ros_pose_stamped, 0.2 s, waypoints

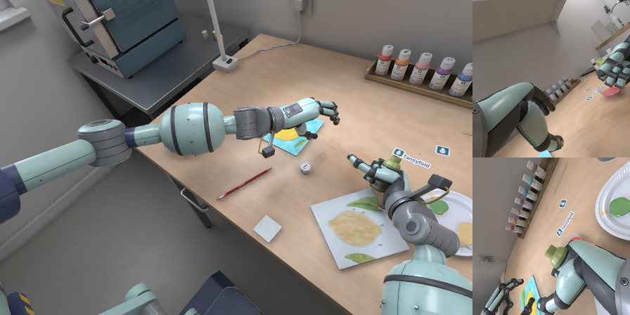R 701 -100 831, 26 96 -7, 74 -25 -62, 12, tips 15 8 124, 20 34 73, 6 34 72, -9 30 67. L 743 22 830, 50 -31 -81, -69 43 -59, 48, tips 15 -15 124, 24 -78 125, 6 -78 125, -10 -40 66. Camera 296 -185 1354, 36 51 -78, 65 -74 -18
right_pose: {position: {x: 0.7010, y: -0.1000, z: 0.8310}, orientation: {x: -0.695, y: -0.228, z: -0.375, w: 0.570}}
right_gripper: {position: 0.0116}
right_thumb: {thumb_x: 0.0147, thumb_y: 0.0075, thumb_z: 0.1244}
right_index: {index_x: 0.0196, index_y: 0.0344, index_z: 0.0726}
right_middle: {middle_x: 0.0059, middle_y: 0.0339, middle_z: 0.0720}
right_ring: {ring_x: -0.0090, ring_y: 0.0305, ring_z: 0.0672}
left_pose: {position: {x: 0.7428, y: 0.0224, z: 0.8300}, orientation: {x: -0.463, y: 0.831, z: -0.268, w: 0.151}}
left_gripper: {position: 0.0485}
left_thumb: {thumb_x: 0.0147, thumb_y: -0.0148, thumb_z: 0.1240}
left_index: {index_x: 0.0236, index_y: -0.0782, index_z: 0.1254}
left_middle: {middle_x: 0.0063, middle_y: -0.0784, middle_z: 0.1252}
left_ring: {ring_x: -0.0100, ring_y: -0.0401, ring_z: 0.0656}

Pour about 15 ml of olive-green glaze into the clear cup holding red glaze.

right_pose: {position: {x: 0.7010, y: -0.1001, z: 0.8310}, orientation: {x: -0.695, y: -0.228, z: -0.375, w: 0.570}}
right_gripper: {position: 0.0143}
right_thumb: {thumb_x: 0.0146, thumb_y: 0.0074, thumb_z: 0.1244}
right_index: {index_x: 0.0197, index_y: 0.0367, index_z: 0.0669}
right_middle: {middle_x: 0.0067, middle_y: 0.0364, middle_z: 0.0677}
right_ring: {ring_x: -0.0095, ring_y: 0.0342, ring_z: 0.0613}
left_pose: {position: {x: 0.7455, y: 0.0227, z: 0.8295}, orientation: {x: -0.466, y: 0.825, z: -0.278, w: 0.157}}
left_gripper: {position: 0.0487}
left_thumb: {thumb_x: 0.0145, thumb_y: -0.0149, thumb_z: 0.1240}
left_index: {index_x: 0.0241, index_y: -0.0784, index_z: 0.1253}
left_middle: {middle_x: 0.0063, middle_y: -0.0779, middle_z: 0.1251}
left_ring: {ring_x: -0.0099, ring_y: -0.0401, ring_z: 0.0657}
